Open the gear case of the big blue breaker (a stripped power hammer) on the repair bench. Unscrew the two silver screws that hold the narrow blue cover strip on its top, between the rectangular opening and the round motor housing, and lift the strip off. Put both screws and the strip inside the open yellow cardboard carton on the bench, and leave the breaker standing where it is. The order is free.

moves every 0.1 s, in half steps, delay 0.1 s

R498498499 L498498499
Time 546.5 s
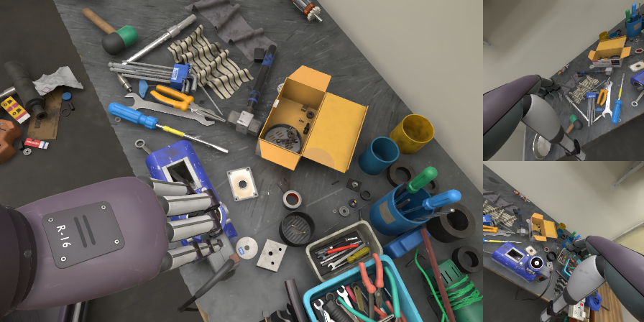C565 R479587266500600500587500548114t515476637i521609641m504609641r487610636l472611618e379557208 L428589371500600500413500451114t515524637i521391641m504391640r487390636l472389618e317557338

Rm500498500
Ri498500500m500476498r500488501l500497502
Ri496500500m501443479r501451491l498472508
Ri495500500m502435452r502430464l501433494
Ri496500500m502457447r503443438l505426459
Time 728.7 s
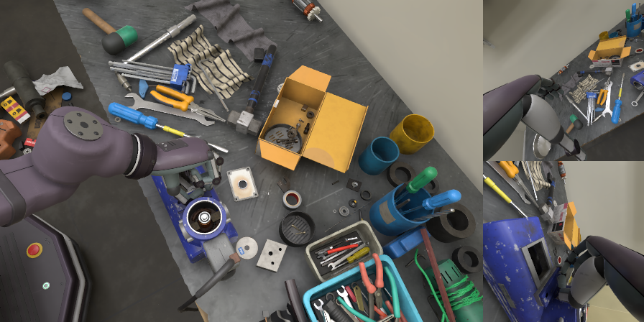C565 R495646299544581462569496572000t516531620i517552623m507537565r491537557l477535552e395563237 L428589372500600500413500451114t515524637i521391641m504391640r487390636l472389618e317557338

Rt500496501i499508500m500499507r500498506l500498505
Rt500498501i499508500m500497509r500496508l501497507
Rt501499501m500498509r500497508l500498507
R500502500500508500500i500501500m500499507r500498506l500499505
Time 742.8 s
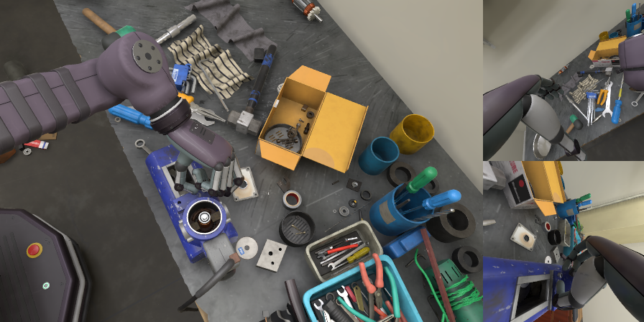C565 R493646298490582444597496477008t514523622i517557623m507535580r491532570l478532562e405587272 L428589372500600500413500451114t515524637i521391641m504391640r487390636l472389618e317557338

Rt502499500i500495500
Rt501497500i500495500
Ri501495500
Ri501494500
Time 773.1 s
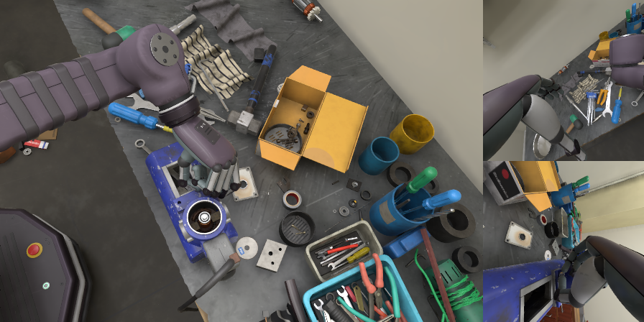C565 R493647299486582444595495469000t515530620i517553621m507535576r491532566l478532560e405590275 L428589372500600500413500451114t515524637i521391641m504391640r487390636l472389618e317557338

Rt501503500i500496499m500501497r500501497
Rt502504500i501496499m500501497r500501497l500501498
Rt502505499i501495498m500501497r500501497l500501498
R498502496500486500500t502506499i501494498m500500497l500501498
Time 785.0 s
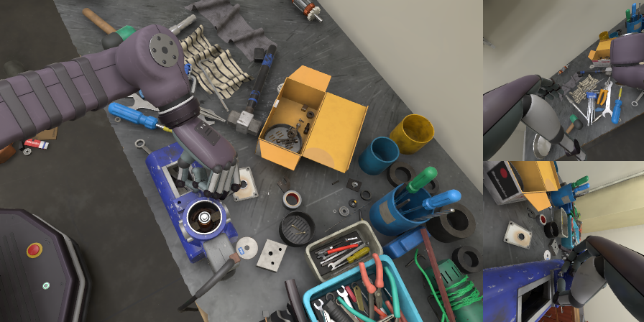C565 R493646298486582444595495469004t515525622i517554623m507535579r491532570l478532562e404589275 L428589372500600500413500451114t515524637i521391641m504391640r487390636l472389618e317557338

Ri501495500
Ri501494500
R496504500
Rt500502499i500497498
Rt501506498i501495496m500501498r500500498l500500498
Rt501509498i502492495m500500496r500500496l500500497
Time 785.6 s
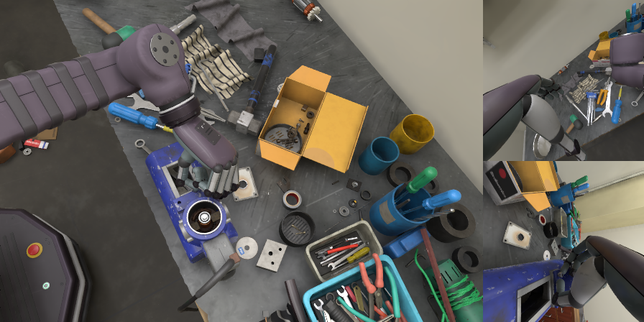C565 R493646298486582444595495469003t516524621i517550624m507535579r491532570l478532562e404590276 L428589372500600500413500451114t515524637i521391641m504391640r487390636l472389618e317557338

Rt501508498i502491495m500500496
Rt500507499i501490496m500500496r500501496l500501497
Rm500500496r500501496l500501497
Rt501506498m500500496l500501497
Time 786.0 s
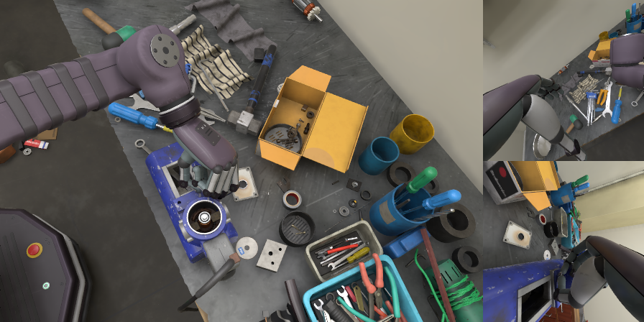C565 R493647298486582444595495469000t516530620i517549622m507535574r491533565l478532559e404590276 L428589372500600500413500451114t515524637i521391641m504391640r487390636l472389618e317557338

Ri502490495m500500496r500501497l500501497
Rm500500496r500501497l500501497
hold
Rm500501497r500501497l500501497
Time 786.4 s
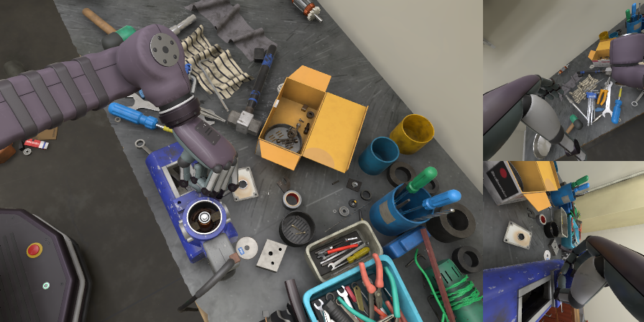C565 R493646298486582444595495469000t516531621i517549623m507535569r491534561l478534555e404590276 L428589372500600500413500451114t515524637i521391641m504391640r487390636l472389618e317557338

R496504500500498500500
R496502500500482500500
R496502500499462502500m500502499r500502499l499501500
R493502500499444502500
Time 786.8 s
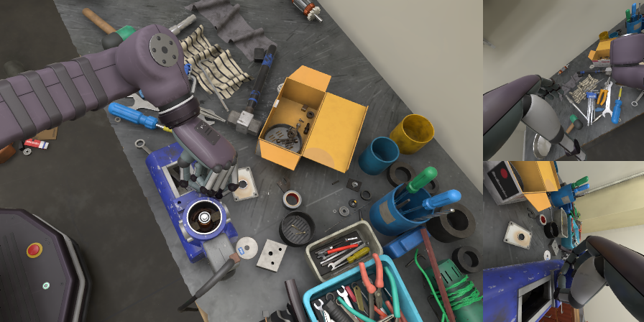C565 R493646298487582444596495471000t516531621i517549623m507536566r491535558l477535552e404589275 L428589372500600500413500451114t515524637i521391641m504391640r487390636l472389618e317557338

R493502500499434502500
R493502500500430500500
R493502500500430500500
R493502500500430500500
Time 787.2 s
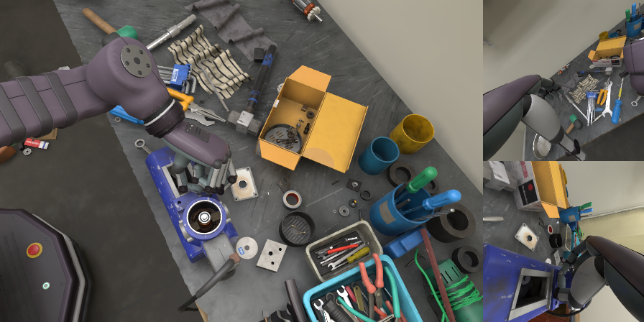C565 R494646298508581442600496508000t517531621i517549623m507538565r491537557l477536552e396574264 L428589372500600500413500451114t515524637i521391641m504391640r487390636l472389618e317557338

R494502499501430503500
R492502498501430503500e485454415
R492502498501430503500e491460413
R492502498500430500500
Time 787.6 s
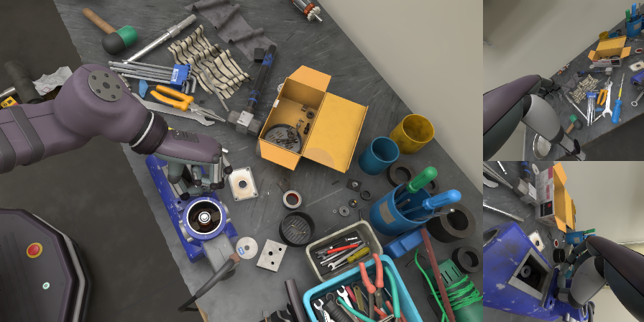C565 R495646299526581447591496540000t517531621i517549623m507538565r491537557l477536552e393567255 L428589372500600500413500451114t515524637i521391641m504391640r487390636l472389618e317557338

R492504498500432500500t499504499i502491495
R491504499500448500500t500501499i501496498
Rt500499500i500501500
Rt500496500i500502499
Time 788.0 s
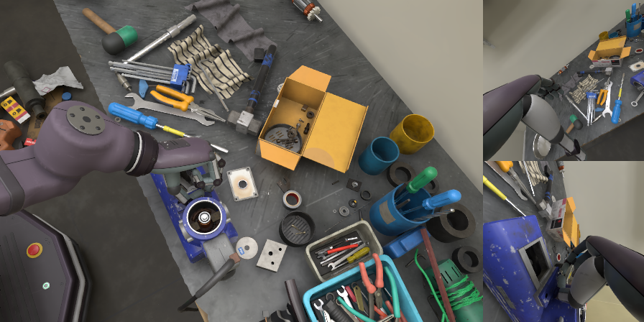C565 R495646299543581460571496570000t517531620i517550624m507538565r491537557l477536552e392562242 L428589371500600500413500451114t515524637i521391641m504391640r487390636l472389618e317557338

R495504501t499494501i499503500
Rt499493501i499508499m500498506r500497505l501498504
Rt499494501i499508499m500499507r500498506l501497507
Rt499495501i499507500m500499507r500498506l501497507
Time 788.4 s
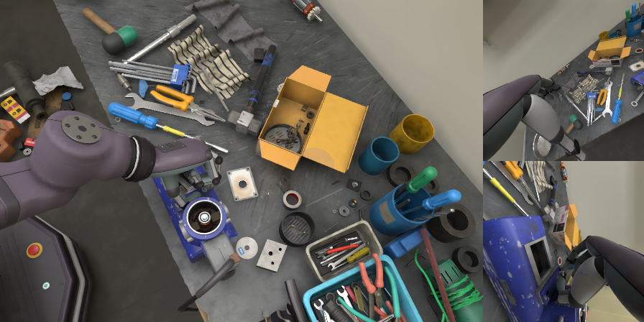C565 R494647299545581463567497574005t516526620i517555623m507537567r491536558l477535553e392562240 L428589371500600500413500451114t515524637i521391641m504391640r487390636l472389618e317557338

R501500498500504500500m500500507r500499507l500498505
R504498498500530500500t501496502i500499500m500499506r500498506l500499503 L498498499
R505498499501562498500t502496502i500497500m499499505r500498505l500500502
R507498500501588498500t502496502r500499502
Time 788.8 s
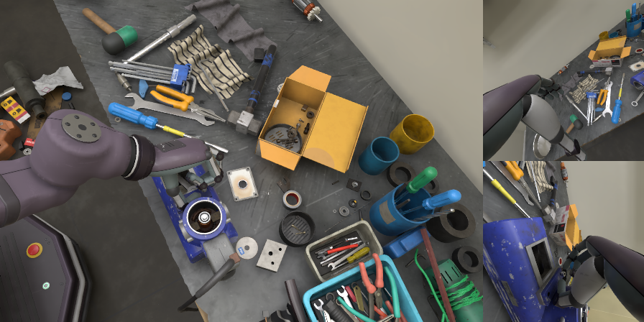C565 R494647299544581462569497572010t514523620i516562622m507536577r491533568l478532561e392562241 L428589372500600500413500451114t515524637i521391641m504391640r487390636l472389618e317557338

R503500499501598498500t502497502l500500501
R497502501498576499500m500500501
R495502501498546499500
Rt503499501
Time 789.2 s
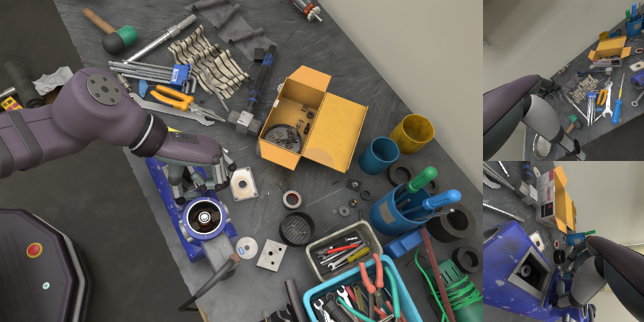C565 R495646298522582447594496534011t514521622i516560623m506535579r491532570l478532562e394568256 L428589372500600500413500452114t515524637i521391641m504391640r487390636l472389618e317557338

Rt504499501
R497502501
hold
Rt505499501
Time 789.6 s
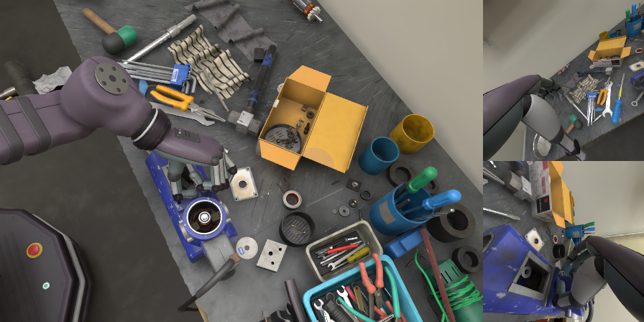C565 R494647298518581444596496526010t514522622i516560623m506535579r491532570l478532563e395570259 L428589372500600500413500451114t515524637i521391641m504391640r487390636l472389618e317557338

R498502503
hold
Rt505499501
hold
Rt506499501
hold
Rt506500501
hold
R500506504t506500500
R499508506t505505500i501495500
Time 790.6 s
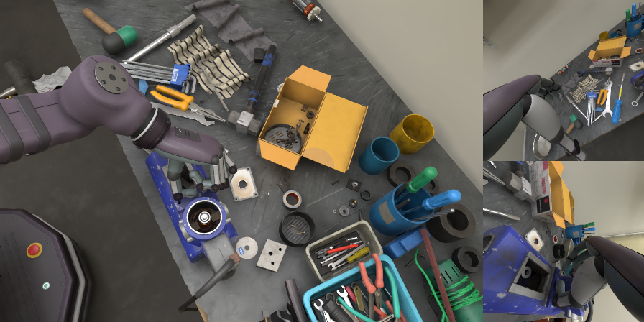C565 R494646298518581444596496526010t515522622i516560623m506535579r491532570l478532563e395570259 L428589372500600500413500451114t515524637i521391641m504391640r487390636l472389618e317557338

Rt502505500
Ri501495500
R501506503i500499500
Rt503504500
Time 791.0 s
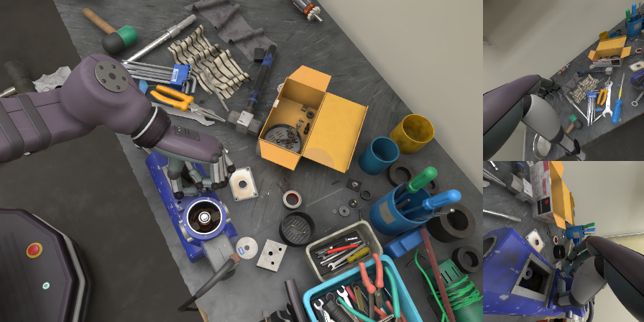C565 R494647299518581444596496526006t513525622i517556624m506535579r491532570l478532563e395571260 L428589372500600500413500451114t515524637i521391641m504391640r487390636l472389618e317557338

Rt503504500
Rt503501500i500498499
R500504500t503502499i501495497m500500498r500500498l500500498
Rt503502499m500500496r500500496l500500497
Rt503503500i501495498m500500496
Rm500500496r500501496l500501497
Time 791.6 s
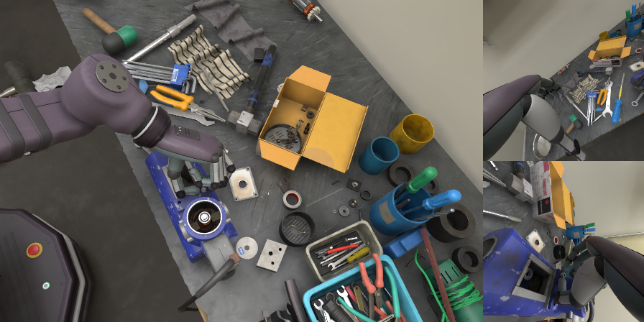C565 R494647300518581444596496526002t514528620i517555623m506535576r491532566l478532560e395571260 L428589372500600500413500451114t515524637i521391641m504391640r487390636l472389618e317557338

Rm500500496r500501497l500501497
Rt502501500m500501497
Rm500501498r500501498l500501498
hold
